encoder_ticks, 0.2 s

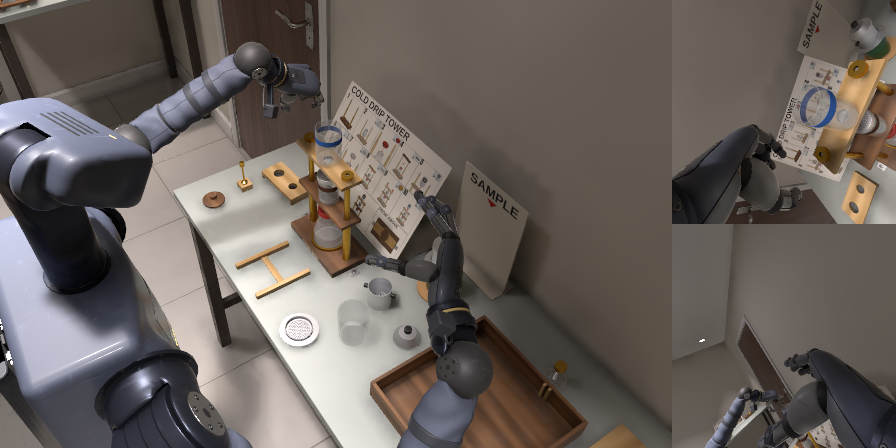R joints 28 31 -5 116 108 -51 28, 469 -97 570, -24 97 -5, 87 24 43, 96, tips 15 -12 123, 21 106 124, 4 106 125, -13 107 122, -28 104 102. L joints 42 53 -17 94 42 -79 -16, 612 472 377, 14 43 -89, -95 31 0, 30, tips 15 -15 125, 15 -76 125, 6 -44 75, -10 -40 66, -21 -39 60. Torso joints 831. Base. Camera 70 -591 1251, 35 59 -73, 86 -51 0
2364,2400,1993,3372,3280,1473,2366,96,15,-12,123,21,106,124,4,106,125,-13,107,122,-28,104,102,2522,2653,1857,3113,2524,1151,1866,30,15,-15,125,15,-76,125,6,-44,75,-10,-40,66,-21,-39,60,831,0,0,2048

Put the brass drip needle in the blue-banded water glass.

2365,2400,1993,3372,3281,1473,2366,96,15,-12,123,21,106,124,4,106,125,-13,107,122,-28,104,102,2464,2678,1888,3057,2512,1216,1878,19,15,-24,125,15,-72,125,6,-43,75,-10,-40,66,-21,-39,60,831,0,0,2048
